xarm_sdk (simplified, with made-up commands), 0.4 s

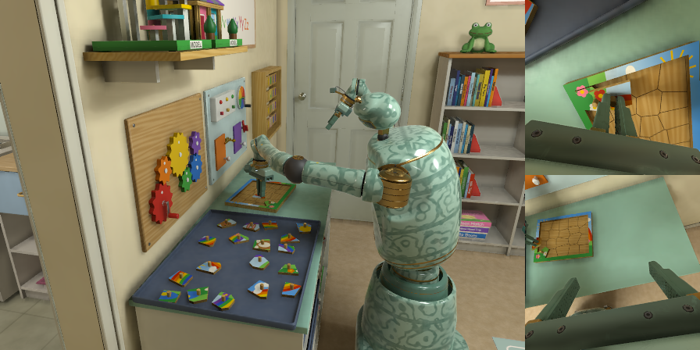R 391 -397 297, 56 0 -83, 0 -100 0, 110. L 638 -44 65, 1 1 -100, 79 -61 0, 9. Base. Camera 260 1377 686, 24 -91 -34, -97 -25 -1
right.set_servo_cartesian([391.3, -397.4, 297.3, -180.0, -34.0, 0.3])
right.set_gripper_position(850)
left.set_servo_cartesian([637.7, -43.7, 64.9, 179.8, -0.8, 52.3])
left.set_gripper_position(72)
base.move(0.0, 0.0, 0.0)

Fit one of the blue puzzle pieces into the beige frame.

right.set_servo_cartesian([391.2, -397.1, 297.6, -179.9, -34.1, 0.3])
left.set_servo_cartesian([638.9, -44.1, 52.1, 179.4, -0.6, 53.5])
left.set_gripper_position(1)
base.move(0.1, -0.1, 0.0)
